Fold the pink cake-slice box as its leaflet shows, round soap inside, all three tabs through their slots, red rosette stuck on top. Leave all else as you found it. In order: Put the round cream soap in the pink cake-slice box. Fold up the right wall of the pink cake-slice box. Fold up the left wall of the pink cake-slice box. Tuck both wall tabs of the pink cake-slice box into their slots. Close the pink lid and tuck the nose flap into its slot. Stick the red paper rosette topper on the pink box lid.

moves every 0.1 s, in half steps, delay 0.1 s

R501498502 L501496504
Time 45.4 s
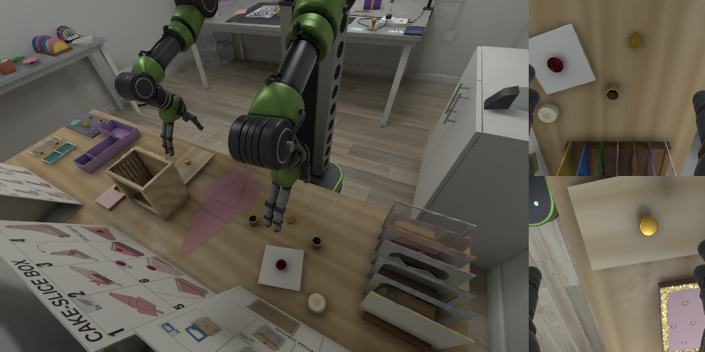C548 R418624414500600500443500418126t500425646i512574647m488574647e445537472 L504611332500600500557500582126t500575645i512426647m488426647e528520389

hold
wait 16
R500498502498502500500t500501500i500499500m500499500 L500494502498498500500t500499500i500501500m500501500
R501496502489510495500t500509500i500491500m500491500 L493480486495486503500t500491500i500509500m500509500
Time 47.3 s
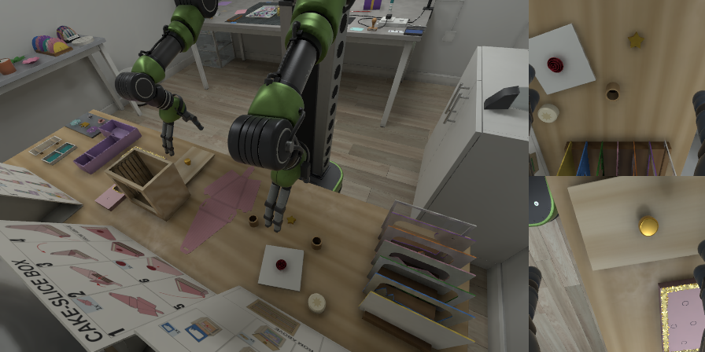C548 R418624414500600500443500418126t500425646i512574647m488574647e445537472 L504611332500600500557500582126t500575645i512426647m488426647e528520389

R502494500480520489500t500512500i500488500m500488500 L485464469491470504500t500488500i500512500m500512500
R506488501473526483500t500511500i500489500m500489500 L484452457488458505500t500489500i500511500m500511500
R510484502470530480500t500510499i500490499m500490499 L487448455488454507500t500489500i500511500m500511500
R514480503470530480500t500511500i500489500m500489500 L492450457490452508500t500489500i500511500m500511500
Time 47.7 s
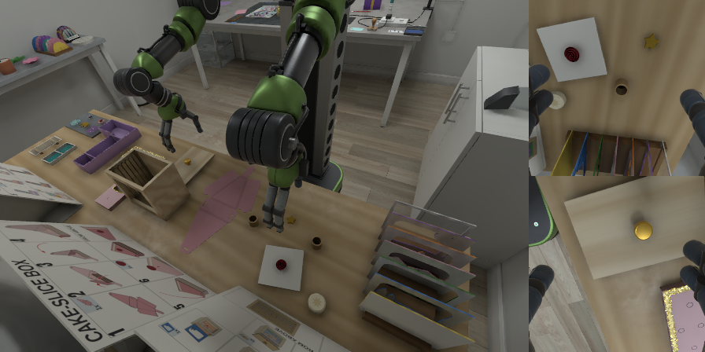C548 R419623413506599490435496424106t500438646i512561647m488561647e445540476 L502606327499600495543505590107t500563646i512439647m488439647e528518388

R518476502470530478500t500511500i500489500m500489500 L500454459490450508500t500489500i500511500m500511500
R524470502471530476500t500512500i500488500m500488500 L507460463492450506500t500489500i500511500m500511500
R528466503469530474500t500511497i500489496m500489496 L515464465494450507500t500489497i500511496m500511496
R532462504471530474500t500511492i500489491m500489491 L522468469496450507500t500489493i500511492m500511492
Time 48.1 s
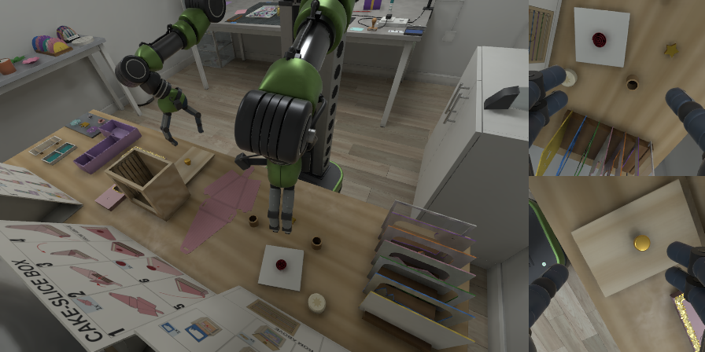C548 R423618413515594470421493439075t500453645i512545646m488545646e449546489 L502599318497599489513511599076t500547645i512454646m488454646e532517385

R533458506472530472500t500513486i500487485m500487485 L528472470496450507500t500488487i500513486m500513486
R537454507472528470500t500509493i500496497m500496497 L537476476496450507500t500490491i500506495m500506495
R541452508473526468500t500509498i500495499m500495499 L542480480498452508500t500491498i500506499m500506499
R545448509475526469500t500503495i500497495m500497495 L550484484498452508500t500496494i500503495m500503495
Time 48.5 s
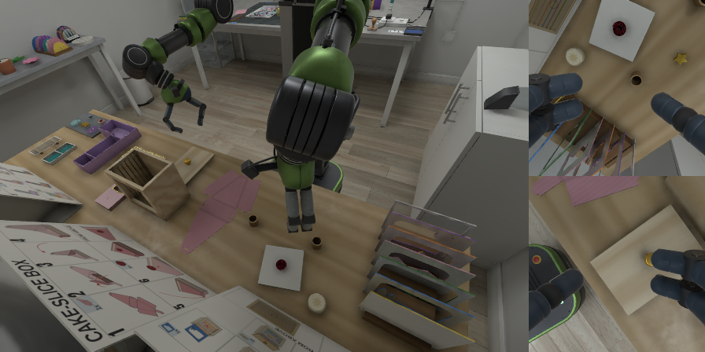C548 R428612413522586455412497452053t500465635i512535637m488535637e452548496 L506595314497599487488513598053t500535635i512465636m488465636e536518385

R547444510475526467500t500505497i500494496m500494496 L555488485500450508500t500496498i500504497m500504497
R548442512476524465500t500497497i500501497m500501497 L562492491500450508500t500502496i500499496m500499496
R548438512476524465500t500500499i500500499m500500499 L567492494500450508500t500499499i500500499m500500499
R548436514476522463500t500507497i500495498m500495498 L572494502500450508500t500492496i500505498m500505498
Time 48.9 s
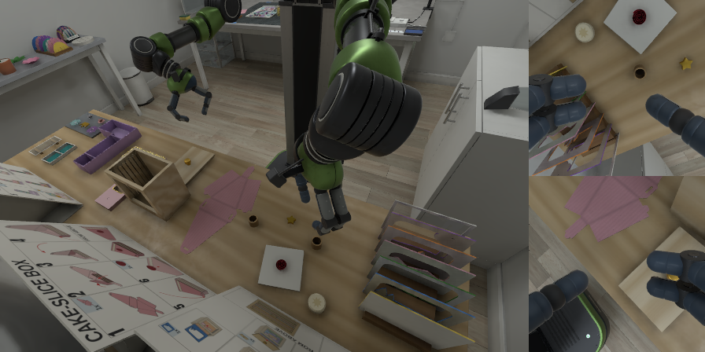C548 R436603414529575440407508465046t500468632i512531633m488531633e458551505 L515593311496599486461512591047t500532632i512468633m488468633e542522386

R548434516476522463500t500500499i500501500m500501500 L575496505500450508500t500500499i500500499m500500499
R547432518476522463500t500506496i500495497m500495497 L578498509502450507500t500494496i500505497m500505497
R547432518476522463500t500496500i500502499m500502499 L581498514502450507500t500505500i500498499m500498499
R545430519477522461500t500496500 L584498519502450507500
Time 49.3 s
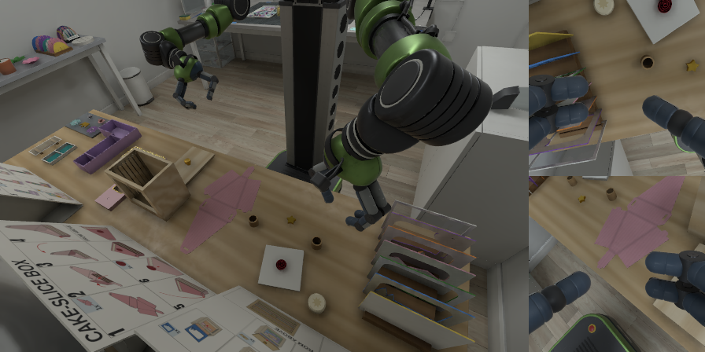C548 R444590416534558426406525476038t500473629i512528631m488528631e467552516 L529593312496599485433508574038t500527628i512472630m488472630e552529393

R542430523477522461500i500503500m500503500 L587498524502450507500
R537428524476522463500t500498500 L587498530502450507500
R533430525478522466500 L586496534500452506500
R522450520484516475500 L587496539500452506500
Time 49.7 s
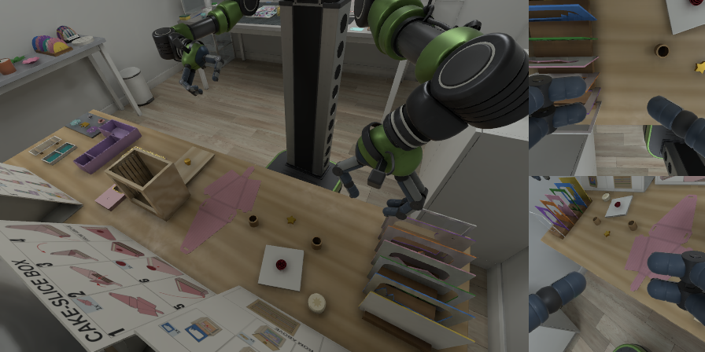C548 R450580418534543416410539483046t500468630i512531631m488531631e474551522 L541593315496599486417505556046t500532629i512469631m488469631e558534398

R511472513491510485500 L587494540500450506500
L586490542500450506500
L583488546500450506500
L581484547499450506500
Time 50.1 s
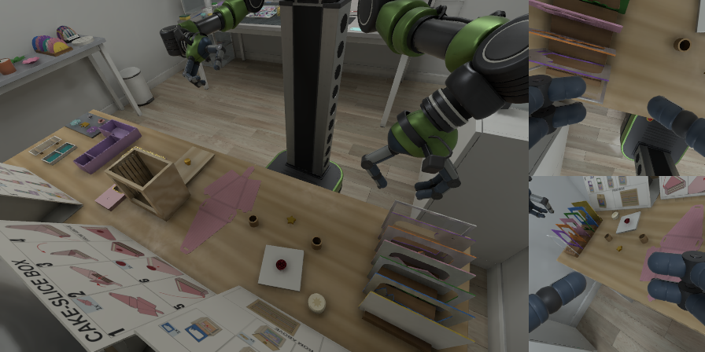C548 R452575420533535412412546486046t500468630i512531631m488531631e478550527 L557592321497599485404501527046t500532629i512469631m488469631e564541411

L580482549499450506500
L578478551499450506500
L578474551499450506500
L576470550499450504500
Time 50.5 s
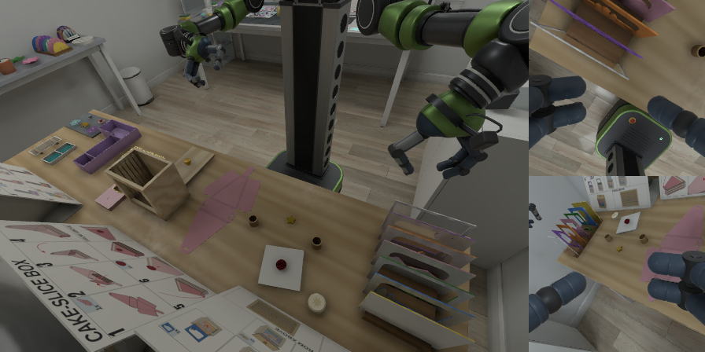C548 R452575420533535412412546486046t500468630i512531631m488531631e478550527 L569589328497599484400498503046t500532629i512469631m488469631e567545419

L573466547497450503500
L571464547497450503500
L569462544495450503500
L570456542495450503500
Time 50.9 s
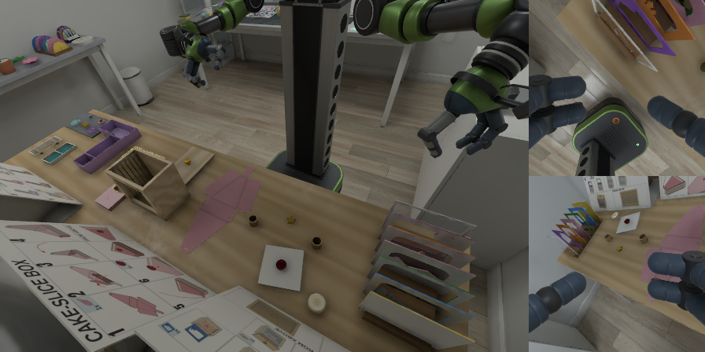C548 R452575420533535412412546486046t500468630i512531631m488531631e478550527 L581584335500598482403495475046t500532629i512469631m488469631e568548428

L564456539495454503500
L547466528495466503500
hold
hold
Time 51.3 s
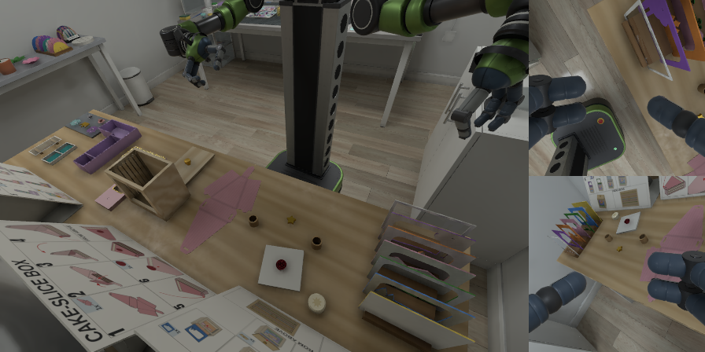C548 R452575420533535412412546486046t500468630i512531631m488531631e478550527 L591578340502598479412492453046t500532629i512469631m488469631e568549434

hold
hold
hold
R501498504
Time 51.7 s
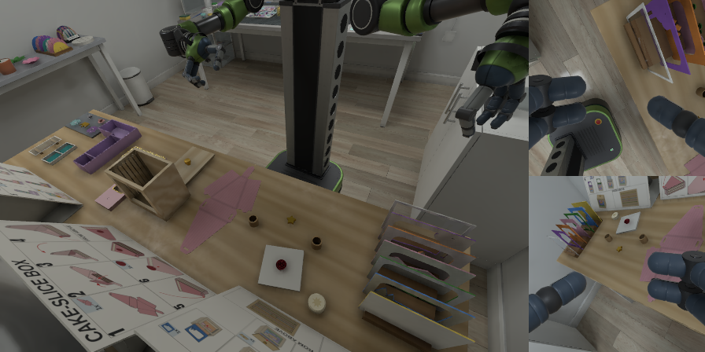C548 R452575420533535412412546486046t500468630i512531631m488531631e478550527 L591578340503598479413492451046t500532629i512469631m488469631e568549435

R502498507 L500496506
hold
R501498504
hold
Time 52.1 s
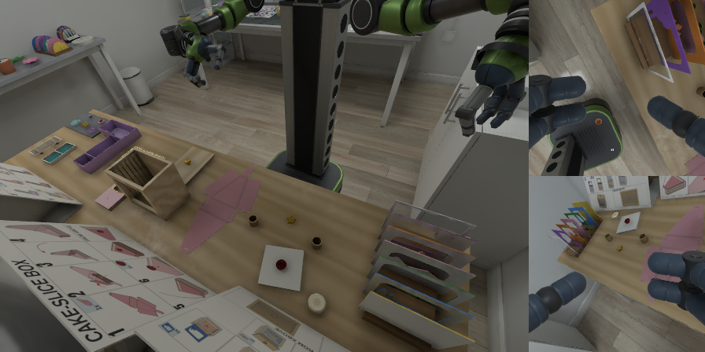C548 R453575420533535412412546486046t500468630i512531631m488531631e479550527 L591577341503598479413492451046t500532629i512469631m488469631e568549435

hold
B501502496
B505510486
B510520472
B515530457
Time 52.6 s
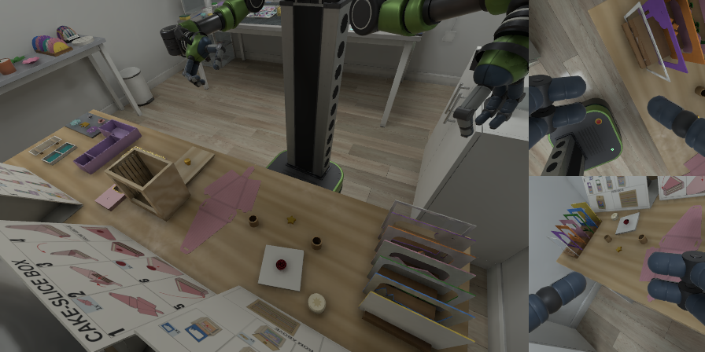C548 R452575421531535412412546487046t500468630i512531631m488531631e480550527 L589577339502598479412492453046t500532629i512469631m488469631e568549433

B520538444
B524544435
B526548429
B527550426
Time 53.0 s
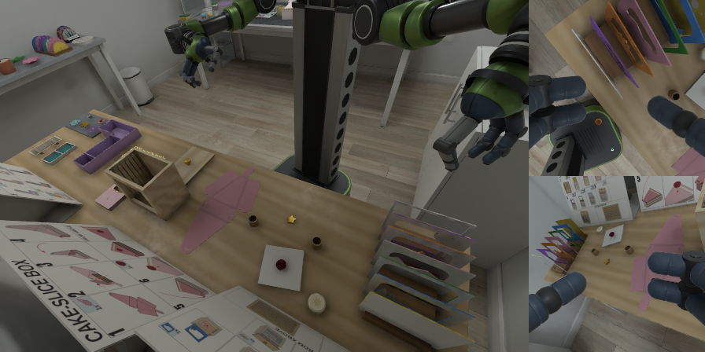C548 R448575417517535408411546501046t500468630i512531631m488531631e492550518 L571577315499598479406492467046t500532629i512469631m488469631e564549411

B527549427
B525545432
B522539441
B518533452
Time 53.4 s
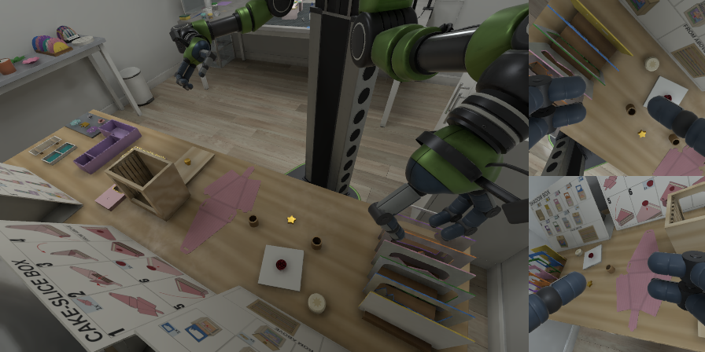C548 R442575413498536407413546520046t500468630i512531631m488531631e506550503 L541578287495598480401492487046t500532629i512469631m488469631e554549384

B512524465
B506514479
hold
hold
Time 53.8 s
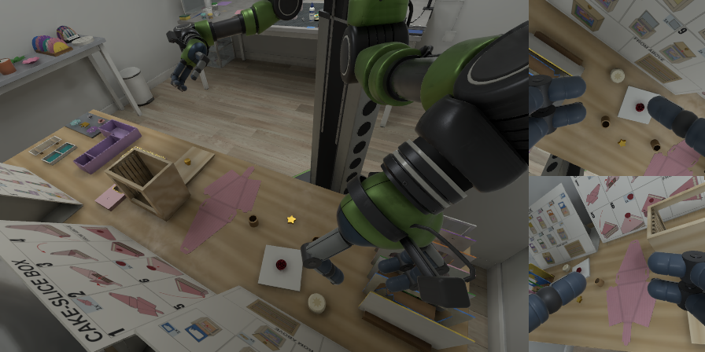C548 R437575411487536407416546529046t500468630i512531631m488531631e512550494 L522578276493598481400492498046t500532629i512469631m488469631e546549371

hold
hold
hold
hold
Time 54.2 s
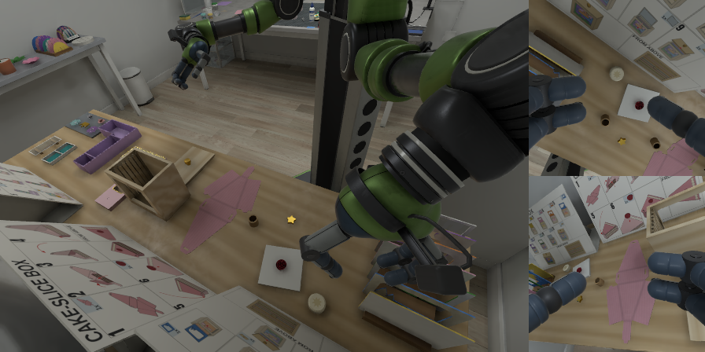C548 R438575413487535407416546529046t500468630i512531631m488531631e512550494 L522577278492598480400492499046t500532629i512469631m488469631e546549371

hold
hold
hold
hold
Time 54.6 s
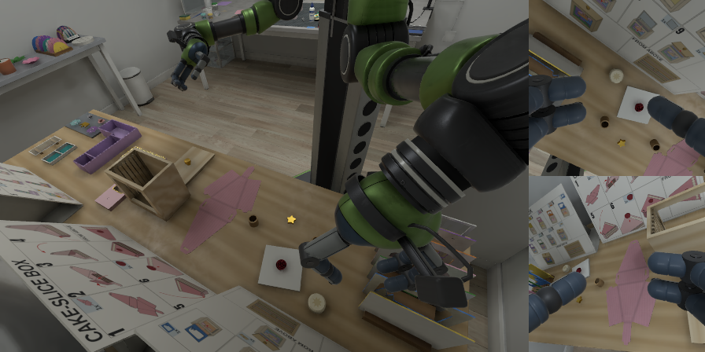C548 R438575412487536407416546529046t500468630i512531631m488531631e512550494 L522578276492598480400492499046t500532629i512469631m488469631e546549370

hold
hold
hold
R501502502 L501502502
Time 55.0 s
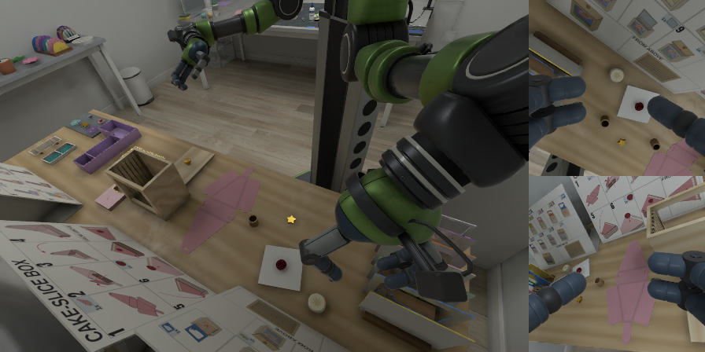C548 R438575412487535407416546529046t500468630i512531631m488531631e512550494 L522577277492598480400492499046t500532629i512469631m488469631e546549370

R501514502e500516500 L501514502e500516500
R501532504e500534500 L503532505e500534500
R501552502e500550500 L501550504e500550500
R501564502e498556500 L501562502e500556502
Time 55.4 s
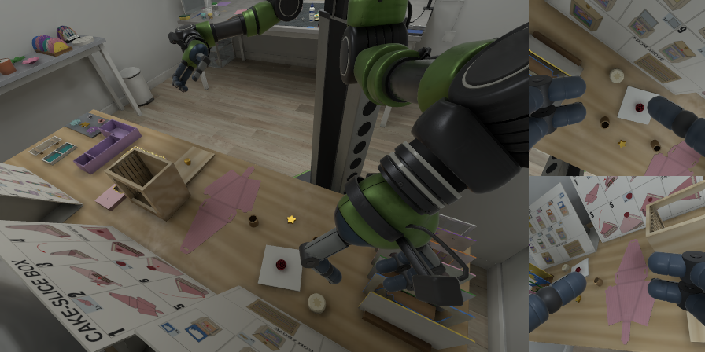C548 R438577412487535407416546529046t500468630i512531631m488531631e512552494 L522580277492598480400492499046t500532629i512469631m488469631e546551371

R501564502e498556500 L500562502e500556502
R501560502e500556500 L501560502e500556502
R501552502e500556500 L501552502e500556500
R501540502e502554500 L501540502e501554496
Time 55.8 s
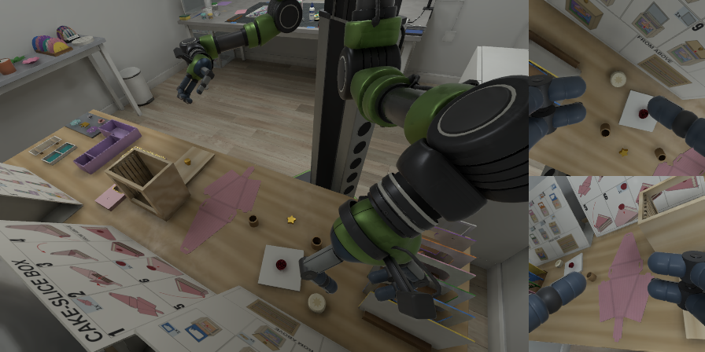C548 R438587412487535407416546529046t500468630i512531631m488531631e511561494 L522590277492598480400492499046t500532629i512469631m488469631e546560371

hold
hold
hold
hold
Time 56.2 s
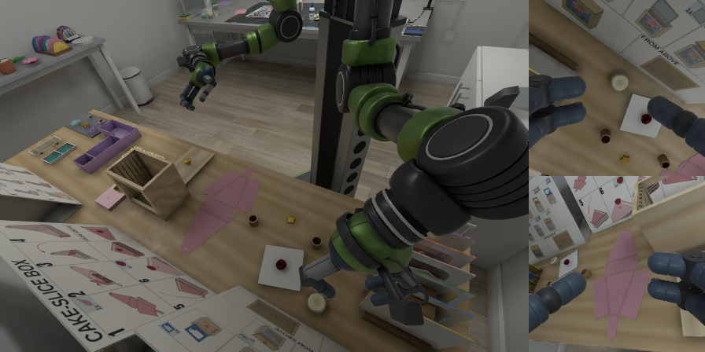C548 R438592412487535407416546529046t500468630i512531631m488531631e512568494 L522595277492598480400492498046t500532629i512469631m488469631e546567370

L484520521503500495500t500501500i500499500m500499500
L467540539506500491500
L453558554507500487500
L453564556505498487500
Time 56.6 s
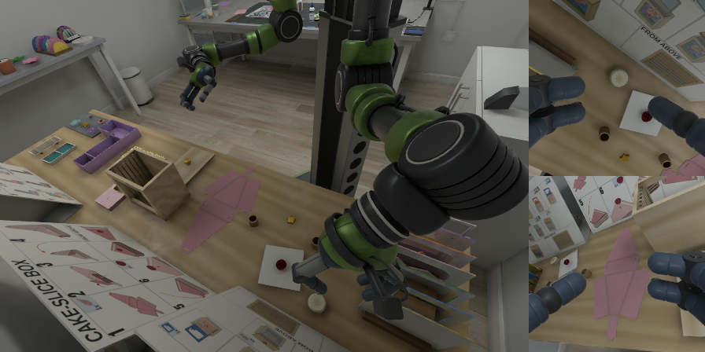C548 R438592412487535407416546529046t500468630i512531631m488531631e512568494 L519599280495598482400495498047t500533629i512469631m488469631e546567372

L466572543
L481580526
L495586511
L499590504
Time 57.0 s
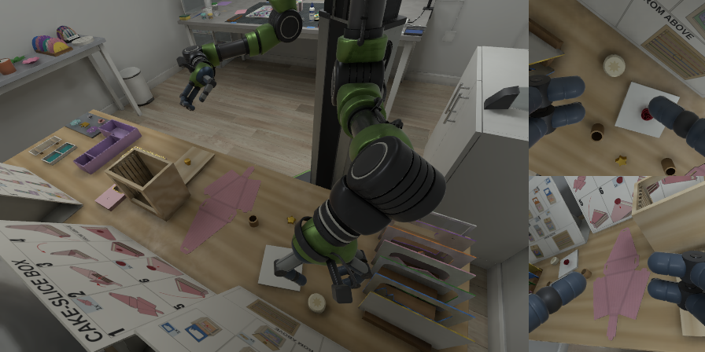C548 R438592412487535407416546529046t500468630i512531631m488531631e512568494 L514613286501599484400500497047t500533629i512468631m488468631e545569380

L501592502
L501592502
L501590502
L501584502
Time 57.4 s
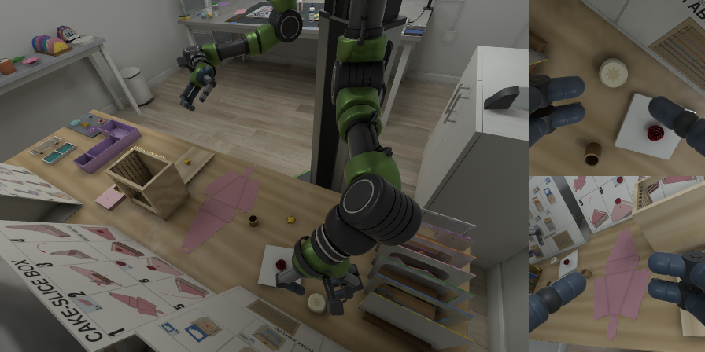C548 R438592412487535407416546529046t500468630i512531631m488531631e512568494 L514626286500599485400500497047t500533629i512468631m488468631e545569381

L501560502
hold
hold
L501502502
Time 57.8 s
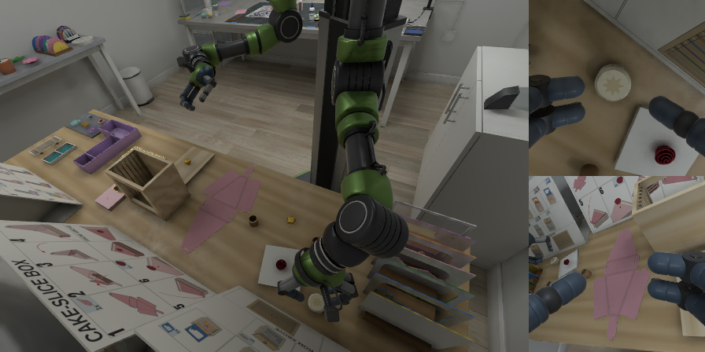C548 R438592412487535407416546529046t500468630i512531631m488531631e512568494 L514636286500599484400500497047t500533629i512468631m488468631e545569380

hold
hold
L503524503
L503546503
L505560503
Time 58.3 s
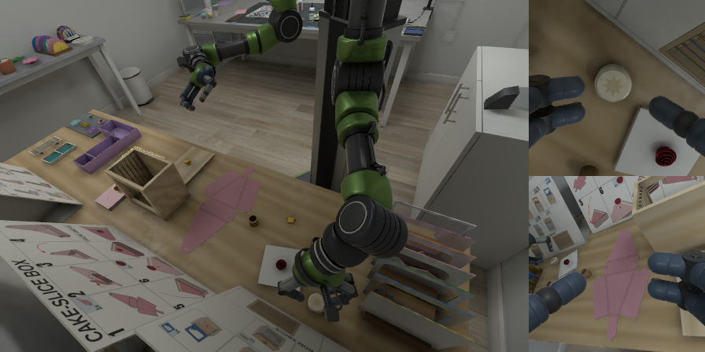C548 R438592412487535407416546529046t500468630i512531631m488531631e512568494 L514637286500599484400500497047t500533629i512468631m488468631e545569380

L504558501
L501544502
L501530502
L501516502
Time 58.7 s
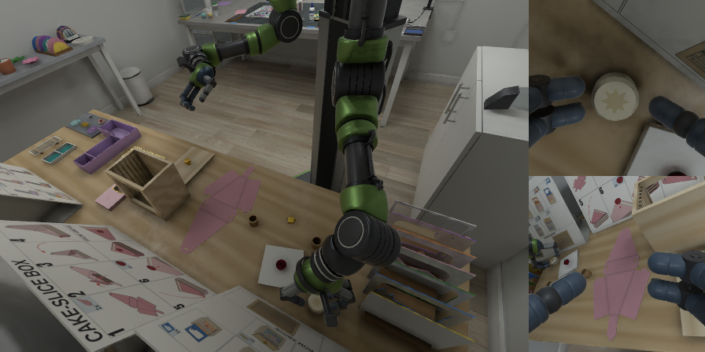C548 R438592412487535407416546529046t500468630i512531631m488531631e512568494 L514647286500599484400500497047t500533629i512468631m488468631e545568378

hold
hold
Lt500496500i500504500m500504500
Lt500495500i500505500m500505500
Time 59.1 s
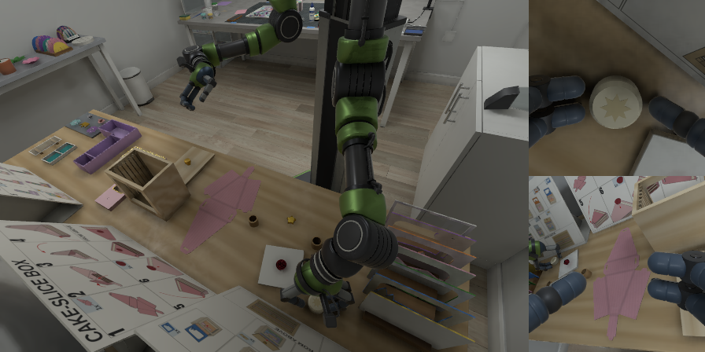C548 R438592412487535407416546529046t500468630i512531631m488531631e512568494 L514648286500599484400500497047t500533629i512469631m488469630e545568377

Lt500495500i500505500
Lt500495500i500505500m500505500
Lt500495500i500505500m500505500
Lt500495500i500505500m500505500
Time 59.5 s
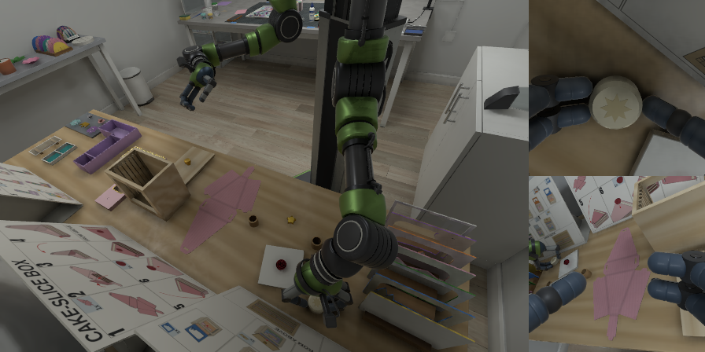C548 R438592412487535407416546529046t500468630i512531631m488531631e512568494 L514648286500599484400500497035t500527629i512474631m488474630e545568377

Lt500501500i500501500m500505500
Lt500499499i500501499m500501500
Lt500496498i500503498m500501499
Lt500493497i500504498m500502499
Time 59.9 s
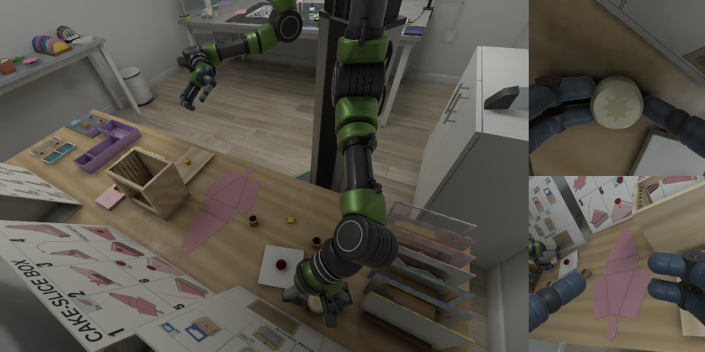C548 R438592412487535407416546529046t500468630i512531631m488531631e512568494 L514648287500599484400500497033t500526630i512476631m488477631e545568377

Lt500495498i500503499m500501499
Lm500502499
hold
hold
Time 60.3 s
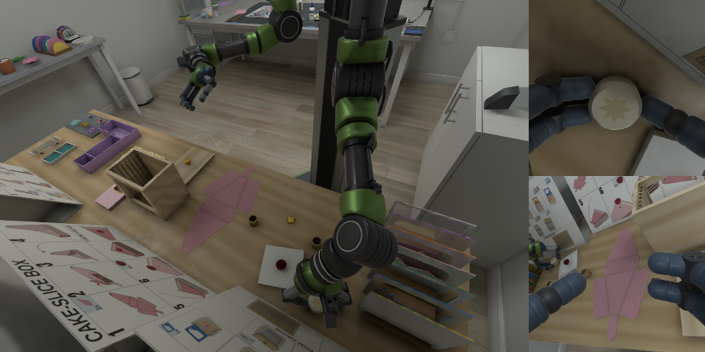C548 R438592412487535407416546529046t500468630i512531631m488531631e512568494 L514648286500599484400500497031t500525629i512476631m488476630e545568377

L500486502
L500470502
L500442502
L501414502
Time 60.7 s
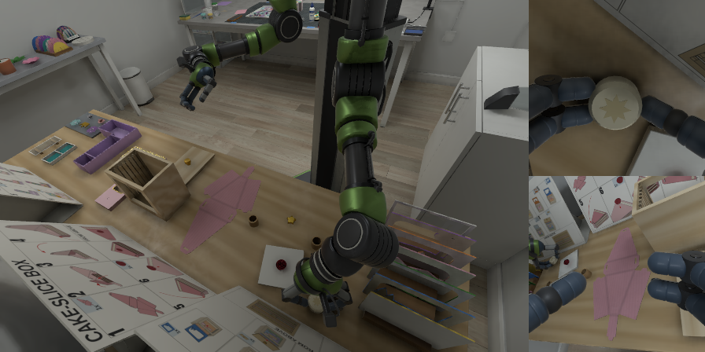C548 R438592412487535407416546529046t500468630i512531631m488531631e512568494 L514646286500599484400500497031t500525629i512476631m488476630e545568378

L501396502
L501388502
L502386500i500504499m500503499
L501386502t500495499
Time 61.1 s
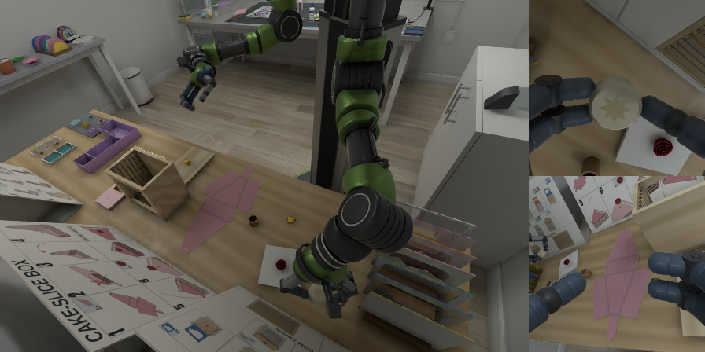C548 R438592412487535407416546529046t500468630i512531631m488531631e512568494 L514630287500599484400500497031t500525629i512476631m488476630e545569381

L501384502t500495498i500505498m500504499
L498392508
L481434534500506500500t500495498
L461484564500510500500
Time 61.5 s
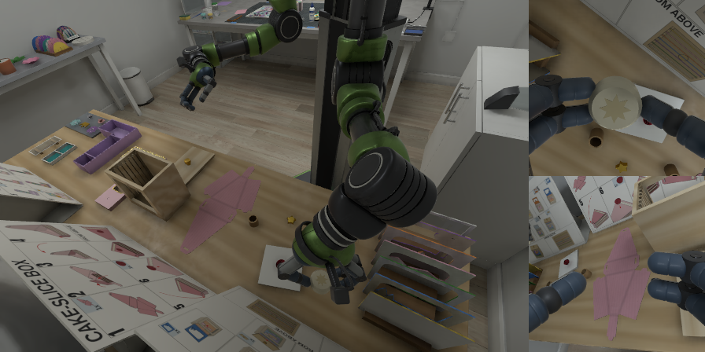C548 R438592412487535407416546529046t500468630i512531631m488531631e512568494 L514612287500599484400500497031t500524629i512476630m488477630e545569381

L442518591500514500500
L432530598500516500500
L425528601500516500500
L423526600500516500500
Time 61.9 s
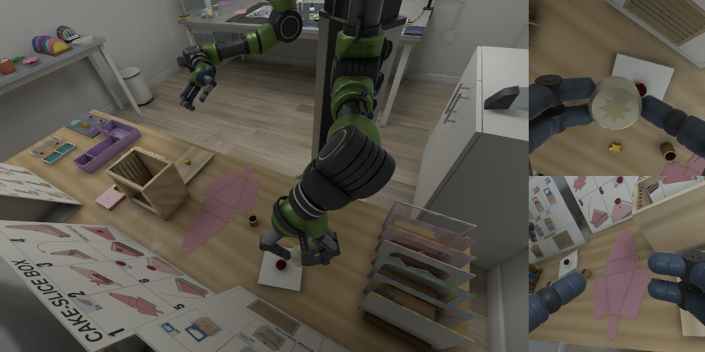C548 R438592412487535407416546529046t500468630i512531631m488531631e512568494 L503614302499599484400501506031t500524629i512476630m488477630e547569392

L421524600500516500500
L421522600502514500500
L421522600502514500500
L421520600502514500500
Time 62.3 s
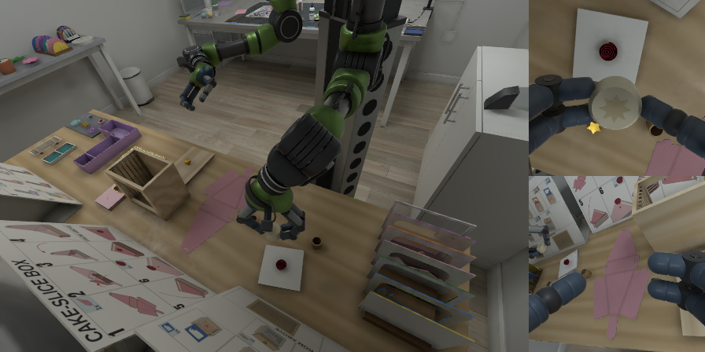C548 R438592412487535407416546529046t500468630i512531631m488531631e512568494 L490618318499599484401501514031t500524629i512476630m488477630e551569399

L421520600500516500500
R500502500502500500500 L423522600500516500500
R497516487515504500500 L425524601500516502500
R495532472531510500500 L425528601501516502500
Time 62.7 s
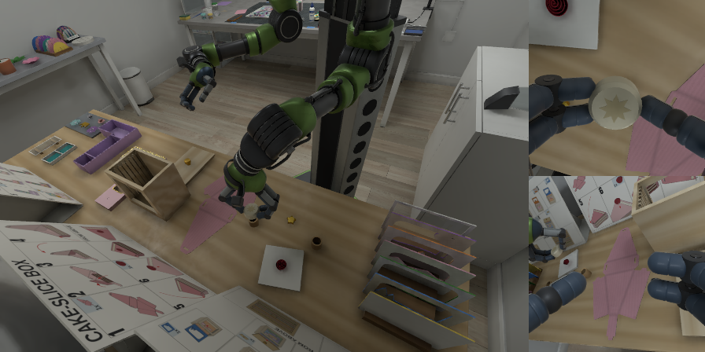C548 R437593412487537408416546531046t500468630i512531631m488531631e511568494 L477622335498599484403502523031t500524629i512476630m488477630e556568401

R491546461541512500500 L429534602501516502500
R490552458548514500500 L429540600501518502500
R488554458549514500500 L434548599501518502500
R488554458549516500500 L435556595501518504500
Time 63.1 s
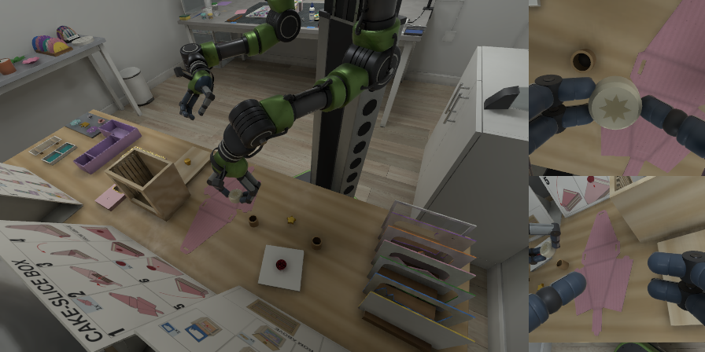C548 R436601406482556419419538544046t500468630i512531631m488531631e510568495 L467627349497599484405502531031t500524629i512476630m488477630e558568399

R488554458549516500500 L440568590501520502500
R488552456549514500500 L447574579501518502500
R488552456549514500500 L464556555501514502500
R490550456546514499500 L482532529
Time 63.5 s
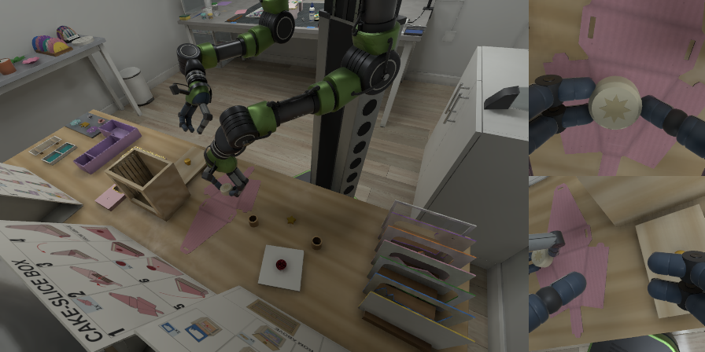C548 R433612399476578443424522561046t500468630i512531631m488531631e502569494 L457639364494599485409501541031t500524629i512476630m488477630e556569395

R493534469533510500500
hold
hold
R502500500
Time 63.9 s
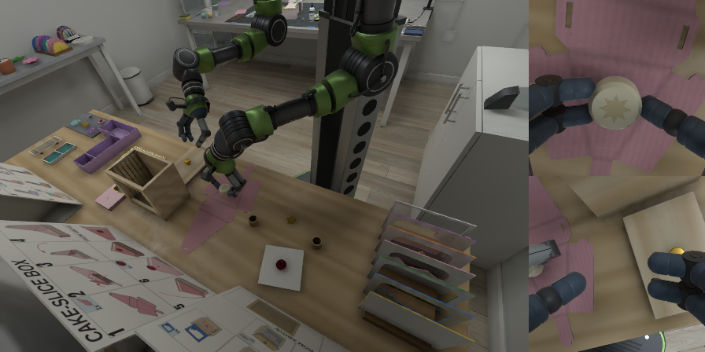C548 R432616395474586456427512567046t500468630i512531631m488531631e497569490 L456641365493599485409500542031t500524629i512476630m488477630e556569394

hold
hold
hold
hold
R500500500 L500500500
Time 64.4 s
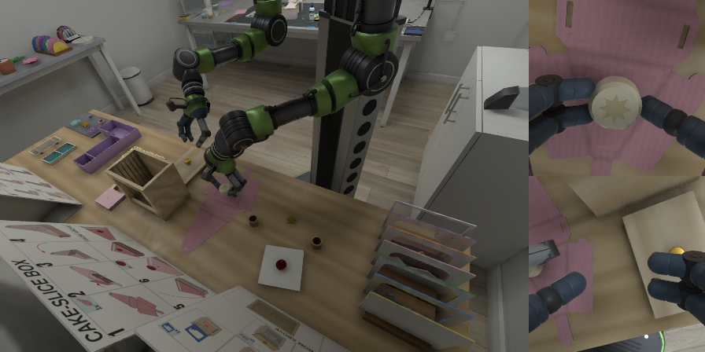C548 R432617395474586456427512567046t500468630i512531631m488531631e497569490 L456641365493599485409500542031t500524629i512476630m488477630e556569394

hold
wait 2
L498514500
L496530499
L496536499
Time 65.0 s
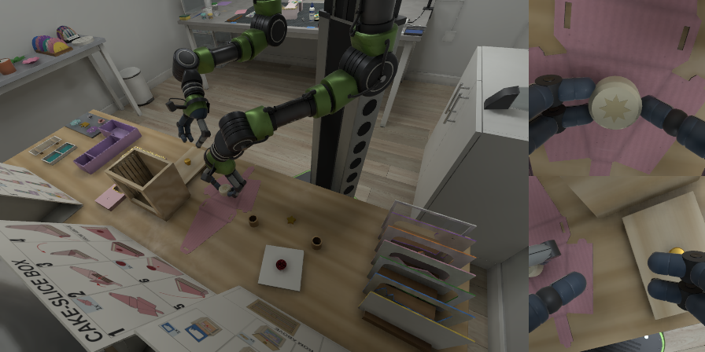C548 R432617395474586456427512567046t500468630i512531631m488531631e497569490 L456642365493599486409500542031t500524629i512476630m488477630e555569394

L500534502
L501524502
L501516502t500496499i500504499
Lt500499500i500501500m500501500
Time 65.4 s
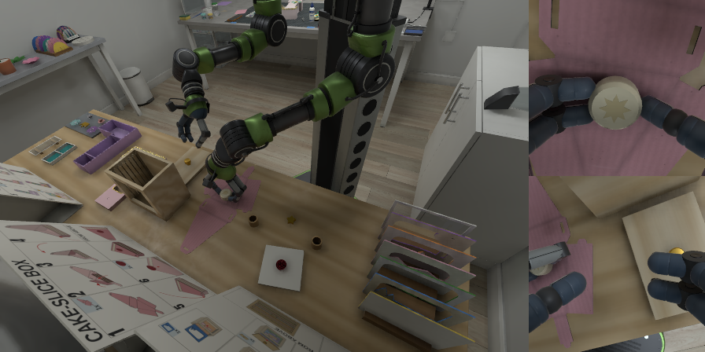C548 R432617395474586456427512567046t500468630i512531631m488531631e497569490 L455647365493599486409500542031t500524629i512476630m488477630e553569394

Lt500501500i500499500m500499500
Lt500502500i500498500m500498500
Lt500503500i500497500m500496500
Lt500504500i500496500m500495500
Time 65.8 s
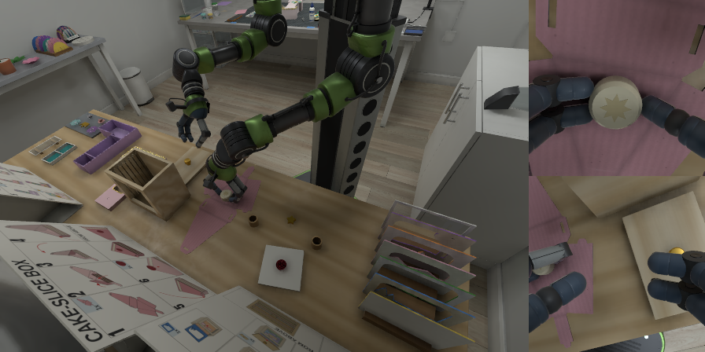C548 R432617395474586456427512567046t500468630i512531631m488531631e497569490 L455648365493599485409500542034t500526629i512474631m488475630e553569394

Lt500507500i500494500m500492500
Lt500505500m500493500
Lm500494500
Lm500496500
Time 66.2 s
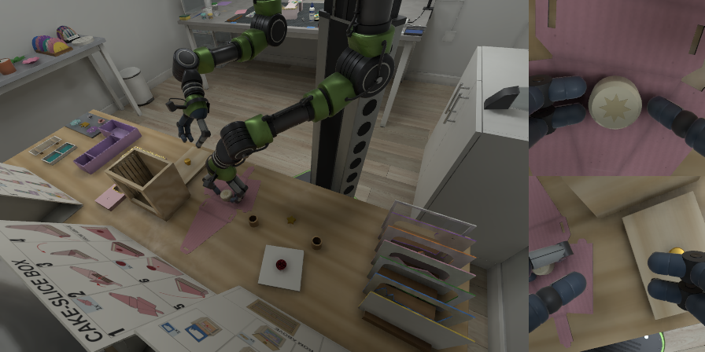C548 R432617395474586456427512567046t500468630i512531631m488531631e497569490 L455648365493599486409500542047t500532629i512469631m488468630e553569394

L502494500
L502472500m500498501
L500450498502500499500t500505505i500496505m500496506
L490454481507504496500t500513516i500492514m500494515
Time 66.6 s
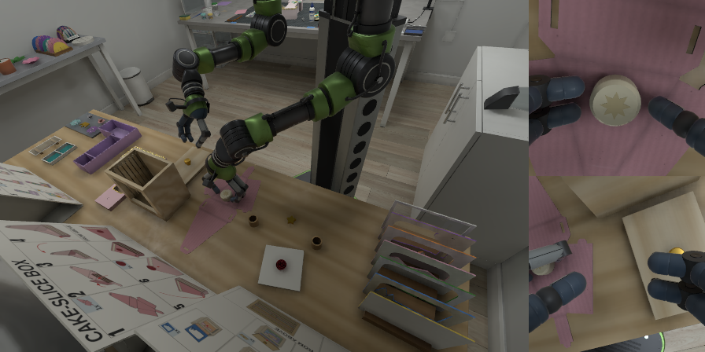C548 R432617395474586456427512567046t500468630i512531631m488531631e497569490 L455645365493599486409500542051t500534631i512467632m488464632e554569394

L480474464515506491500t500511515m500496513
L472492448519508488500
L469500443524510487500t500502503i500496504m500497504
L468502440524510487500
